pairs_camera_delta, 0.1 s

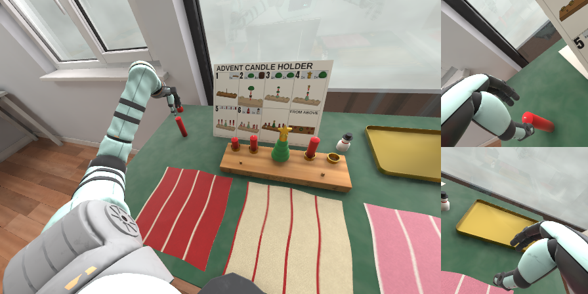R 574 89 271, -12 51 85, 60 -64 47, 49, tips 13 8 105, 18 70 105, 3 70 105. L -181 -156 673, 16 69 71, -7 73 -68, 42, tips 13 -12 104, 18 -66 105, 3 -66 105. Base. Head 40 36. Camera 511, -15 -68 -72

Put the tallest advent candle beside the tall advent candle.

R: position x=+0 y=+0 z=+0 grip=+1 thumb thumb_x=+0 thumb_y=+0 thumb_z=+0 index index_x=+0 index_y=+0 index_z=+0 middle middle_x=+0 middle_y=-1 middle_z=+0 | L: position x=-13 y=+0 z=+21 rotation rx=+0.2 ry=-0.9 rz=-1.0 thumb thumb_x=+0 thumb_y=+0 thumb_z=+0 index index_x=+0 index_y=+0 index_z=+0 | base forward=+0 left=+0 turn_left=+0.0
